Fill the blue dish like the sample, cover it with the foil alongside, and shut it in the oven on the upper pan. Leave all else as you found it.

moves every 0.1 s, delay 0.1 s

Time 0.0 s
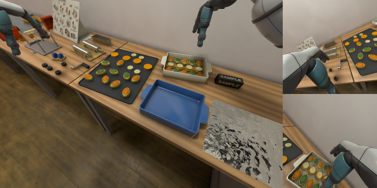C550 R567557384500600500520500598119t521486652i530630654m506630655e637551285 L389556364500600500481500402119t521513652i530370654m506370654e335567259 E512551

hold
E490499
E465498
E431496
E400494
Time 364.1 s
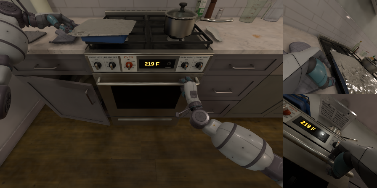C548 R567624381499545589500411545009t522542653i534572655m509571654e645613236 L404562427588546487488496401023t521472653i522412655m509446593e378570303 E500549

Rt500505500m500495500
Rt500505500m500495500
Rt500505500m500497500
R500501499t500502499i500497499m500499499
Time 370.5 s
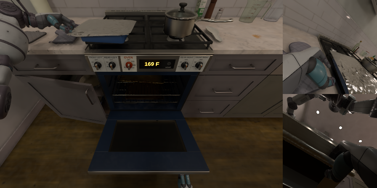C548 R568722282498494600502400494030t522532653i534584655m509581654e597650202 L404562427588546487488496401023t521472653i522412655m509446593e378570303 E500549

Rm501512501
R499498492497501499500m501511501
R499498479496501498500
R499499471
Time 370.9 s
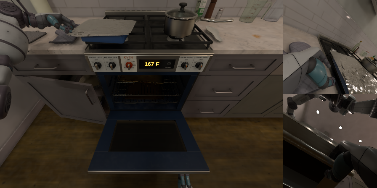C548 R568722280499495600501400495034t522532653i533584655m510588655e597650202 L404562427588546487488496401023t521472653i522412655m509446593e378570303 E500549

R500501472m500501500 L500500499
R501501473m499493500
R505499470m499491500
R510495465e507492476
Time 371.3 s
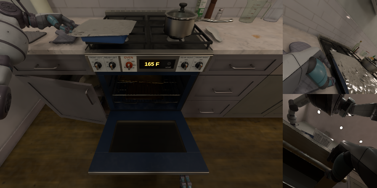C548 R569722268499497600500400497035t522531653i533584655m510589655e600647195 L404562427588546487488496401023t521472653i522412655m509446593e378571303 E500549

R514492460e507489467
R517482462497500500500e522479460
R516469470493499500500e545465461
R514457483490497499500e561452468
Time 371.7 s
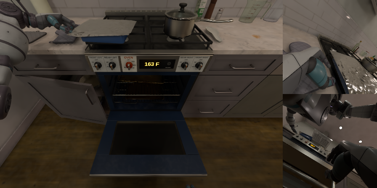C548 R575717253499501600500400501033t522531653i533584655m509585655e606642182 L404563427588546487488496401023t521472653i522412655m509446593e378571303 E500549

R509451495487496499500
R506447504486496499500
R504444512484495499500
R502446522484495499500
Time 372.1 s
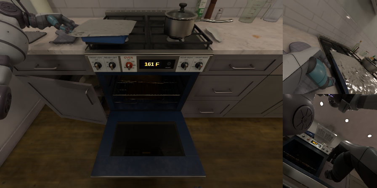C548 R578697252495521598498402521033t522531653i533584655m509585655e632620171 L404563427588546487488496401023t521472653i522412655m509446593e378571303 E500549

R500453535486495499500
R497463545488495499500
R495474552490496500500
R493482556492497500500
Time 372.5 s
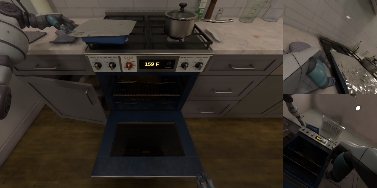C548 R577680266489541591494409540033t522531653i533584655m509585655e652599178 L404563427588546487488496401023t521472653i522412655m509446593e378571303 E500549

R493488558494497499500
R493490559494498499500
R493491559494498499500
R493490559494498499500
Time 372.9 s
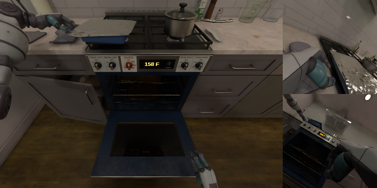C548 R573674293487550585492414550033t522531653i533584655m509585655e657597189 L404563427588546487488496401023t521472653i522412655m509446593e378571303 E500549

R493491559494497499500
R493492559494498500500
R493493559494498500500
R492494560495498500500e494516526
